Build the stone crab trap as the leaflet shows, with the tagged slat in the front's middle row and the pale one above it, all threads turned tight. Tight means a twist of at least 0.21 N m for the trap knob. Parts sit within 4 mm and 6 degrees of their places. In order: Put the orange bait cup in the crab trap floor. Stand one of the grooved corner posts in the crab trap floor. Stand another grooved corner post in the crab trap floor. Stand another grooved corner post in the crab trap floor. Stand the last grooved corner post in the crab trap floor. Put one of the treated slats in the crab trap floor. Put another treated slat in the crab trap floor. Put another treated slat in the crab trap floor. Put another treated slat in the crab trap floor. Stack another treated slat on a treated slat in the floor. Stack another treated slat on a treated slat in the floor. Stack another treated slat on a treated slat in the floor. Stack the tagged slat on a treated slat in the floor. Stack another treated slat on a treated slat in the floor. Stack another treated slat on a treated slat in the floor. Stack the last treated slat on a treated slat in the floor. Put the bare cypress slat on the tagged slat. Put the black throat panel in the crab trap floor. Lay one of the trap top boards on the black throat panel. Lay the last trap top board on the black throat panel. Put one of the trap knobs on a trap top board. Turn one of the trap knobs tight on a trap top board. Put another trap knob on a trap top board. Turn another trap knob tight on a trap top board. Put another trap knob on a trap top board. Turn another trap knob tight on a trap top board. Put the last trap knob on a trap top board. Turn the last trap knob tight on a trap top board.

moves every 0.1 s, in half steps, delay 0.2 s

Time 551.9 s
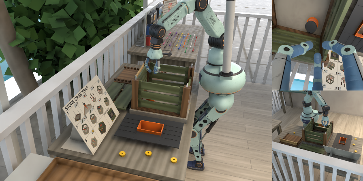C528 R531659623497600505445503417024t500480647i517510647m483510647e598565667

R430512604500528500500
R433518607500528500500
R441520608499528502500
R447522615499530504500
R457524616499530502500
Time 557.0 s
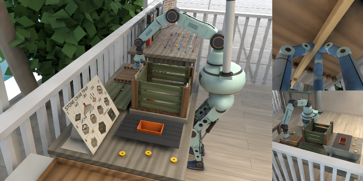C528 R513718755499600500404499527005t500483646i508505644m497505645e573597731

R500430500
R500448500
R500472500
R500492500
hold
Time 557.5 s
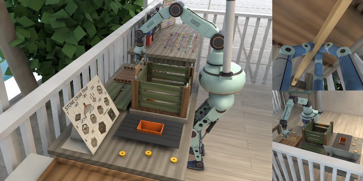C528 R513700755499600500404499527005t500483646i508505644m497505645e578586729

hold
R500472500
R500438500
R500406500
R500388500
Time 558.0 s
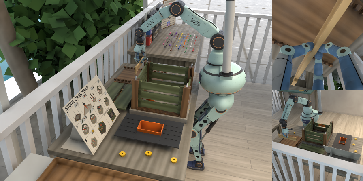C528 R513697755499600499404500527005t500483646i508505644m497505645e579584729

R499376502
R499372502
R500374500
R498382499
R498408499
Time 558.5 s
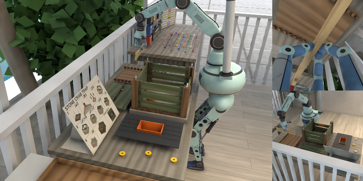C528 R513666755499600500404499527005t500483646i508505644m497505645e588571725

R499436502
R499466502
hold
hold
hold
